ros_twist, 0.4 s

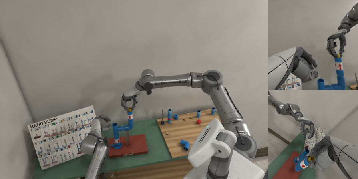R 747 -118 341, 3 2 -100, 52 85 3, 14, tips 16 36 135, 26 66 135, 7 67 136, -11 45 63. L 764 32 299, 25 -76 -59, -76 22 -61, 12, tips 16 -37 134, 26 -64 135, 6 -65 135, -11 -44 71. Base. Camera -209 504 1300, 67 -46 -58, -60 -80 -6

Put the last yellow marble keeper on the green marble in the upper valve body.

right_twist: {linear: {x: 0.000, y: 0.000, z: -0.003}, angular: {x: 0.00, y: 0.00, z: 0.00}}
right_gripper: {position: 0.017}
right_thumb: {thumb_x: -0.004, thumb_y: -0.015, thumb_z: 0.002}
right_index: {index_x: 0.000, index_y: 0.011, index_z: 0.002}
right_middle: {middle_x: 0.001, middle_y: 0.011, middle_z: 0.002}
right_ring: {ring_x: 0.000, ring_y: 0.000, ring_z: 0.000}
left_twist: {linear: {x: 0.000, y: 0.000, z: 0.000}, angular: {x: 0.00, y: 0.00, z: 0.00}}
left_gripper: {position: 0.012}
left_thumb: {thumb_x: 0.000, thumb_y: 0.000, thumb_z: 0.000}
left_index: {index_x: 0.000, index_y: 0.000, index_z: 0.000}
left_middle: {middle_x: 0.000, middle_y: 0.000, middle_z: 0.000}
left_ring: {ring_x: 0.000, ring_y: 0.000, ring_z: 0.000}
cmd_vel: {linear: {x: 0.000, y: 0.000}, angular: {z: 0.000}}
